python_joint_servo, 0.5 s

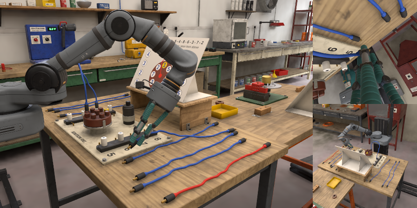R joints 44 -10 50 80 -43 103 -57, 376 -305 89, -57 17 -81, -12 -99 -11, 20. Torso joints 732. Base. Camera -46 -970 446, 58 76 -29, 79 -61 -1
arm.servo_j([0.762, -0.176, 0.868, 1.392, -0.742, 1.804, -0.992])
arm.gripper.move(0.020)
torso.move(0.732)
base.move(0.000, 0.000, 0.000)

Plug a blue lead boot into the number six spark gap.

arm.servo_j([0.909, -0.257, 0.739, 1.495, -0.458, 1.780, -1.661])
arm.gripper.move(0.000)
